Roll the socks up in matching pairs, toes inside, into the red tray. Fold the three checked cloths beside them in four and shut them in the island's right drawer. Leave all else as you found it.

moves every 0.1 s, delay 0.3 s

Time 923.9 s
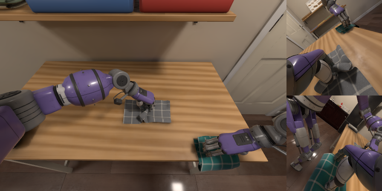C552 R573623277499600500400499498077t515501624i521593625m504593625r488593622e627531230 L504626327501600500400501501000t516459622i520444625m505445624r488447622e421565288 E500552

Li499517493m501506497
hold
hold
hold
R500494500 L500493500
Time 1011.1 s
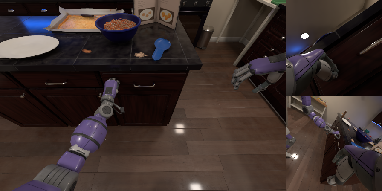C552 R595581323500600500406500534048t515515625i521577626m504578626r487578622e623545246 L461630373504561579497579439000t515458623i521448625m504451624r487449621e440602251 E500552

L500501507
L500501509
L500500509
L501500508
L501501508
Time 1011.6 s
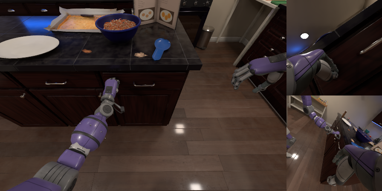C552 R595581323500600500406500534048t515515625i521577626m504578626r487578622e623545247 L461630376504561579497579439000t515458623i521448625m504451624r487449621e439601254 E500552

L501501507
L500501506
L501501505
L501501504
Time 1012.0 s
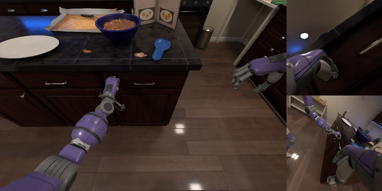C552 R595581323500600500406500534048t515515625i521577626m504578626r487578622e623545247 L461630379504561579497579439000t515458623i521448625m504451624r487449621e439600257 E500552

hold
hold
hold
hold
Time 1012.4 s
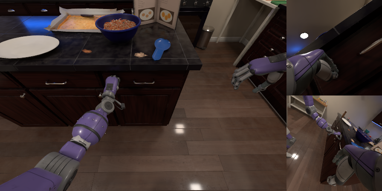C552 R595581323500600500406500534048t515515625i521577626m504578626r487578622e623545247 L461630380504561579497579439000t515458624i521448625m504452623r487449621e439599258 E500552

Le493497504
Lt500497499e488494507
Le486493508
R500500500t500496500i500505500m500504500r500505500 L501501498t500501500i500499501m500494503r500497501e488496502
R500501499t500490500i500511500m500510500r500511500 L500501489t500517503i501483504m499479505r499481503e491503490
R500501498t500485500i500515500m500515500r500515500 L501500481t500536502i502467502m499462503r499469503e494507480
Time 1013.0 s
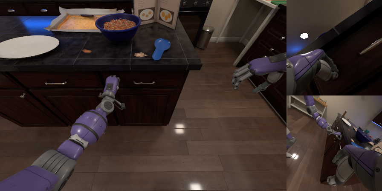C552 R595581323500600500406500534048t515515625i521577626m504578626r487578622e623545247 L461630380504561579497579439000t515458624i521448625m504452623r487449621e435598260 E500552

Rt500487500i500513500m500513500r500513500 L500500477t500541500i499462499m500462500r500463499
R501501498 L500500476500500500500t500528498m501476498
R501501498 L500501477i498487497m501488498r501486497
R501501497 L500500477499500500500t500503499
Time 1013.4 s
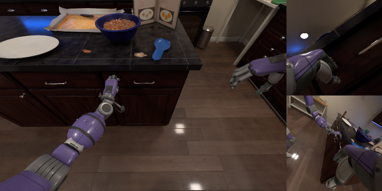C552 R595581322500600500406500534077t515501625i521593626m504593626r487593622e623545246 L461630373504562579497579439059t515490626i523417628m503416627r486418624e433600253 E500552

R500501497500501500500 L498497476498501500500
R500502496500502500500 L497495475497502500500e492504474
R501503495 L496494475497502501500e487500476
R501503495500501500500 L496494475497502501500
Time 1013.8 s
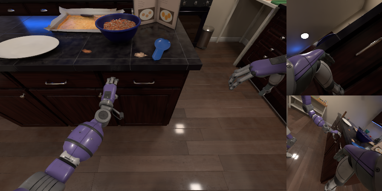C552 R595581321500600500406500534083t515498625i521596626m504596626r487596622e623544244 L461629363505563578497578437083t515502624i521404625m504404626r487404621e432603242 E500552

R501503496500502500500 L496494476497502500500
R500503496 L496495476496502500500
R500503495500501500500 L496495476496502500500
R500503495500501500500 L496495475497502501500
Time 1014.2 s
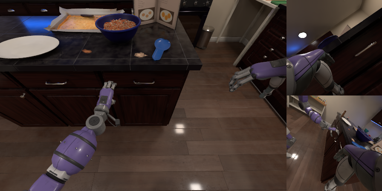C552 R596583319500600500407500537083t515498625i521596626m504596626r487596622e625542241 L459627353506566575494575434083t515502624i521404625m504404626r487404621e424602233 E500552

R501502496500502500500 L496495475497503501500
R501502496 L496494475496503500500
R501503495500501500500 L497494476496502500500
R501503495500502500500 L496495475496502500500e482488485
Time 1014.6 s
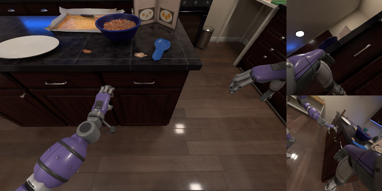C552 R596584317500600500408500539083t515498625i521596626m504596626r487596622e625539239 L458625342508570571491571430083t515502624i521404625m504404626r487404621e414597227 E500552

R501503496 L496495475496502501500
R500502496500501500500 L496494475497502501500
R500502496500501500500 L496494476497502500500
R501503496500501500500 L497496481497502500500
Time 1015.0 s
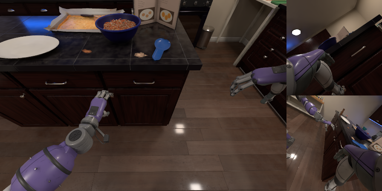C552 R596585315501600500409500541083t515498625i521596626m504596626r487596622e626535236 L456623331510574566489567427083t515502624i521404625m504404626r487404621e405591222 E500552

L499498490
L500500497
R500500500 L500500500
hold
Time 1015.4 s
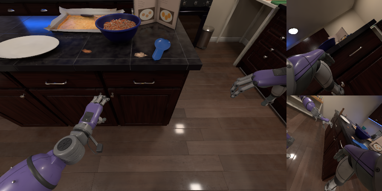C552 R596586314500600500409500542083t515498625i521596626m504596626r487596622e627532235 L455621324511577563487564425083t515502624i521404625m504404626r487404621e399586218 E500552

hold
hold
hold
hold
hold
